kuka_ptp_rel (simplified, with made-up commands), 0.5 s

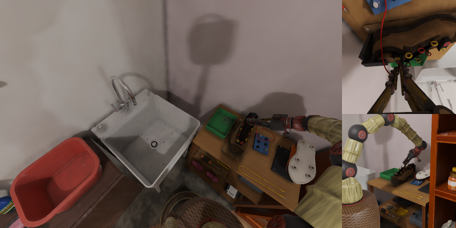R joints 9 26 30 73 52 66 -123, 705 99 157, 8 72 -69, -100 10 -1, 5. Torso joints 160. Base. Head 39 54. Camera 34 236 842, 46 37 -81, 62 -78 0

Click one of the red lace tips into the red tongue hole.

PTP_REL {A1 0.00, A2 0.06, A3 0.02, A4 -0.03, A5 0.02, A6 -0.03, A7 -0.04}
GRIP(0.0)
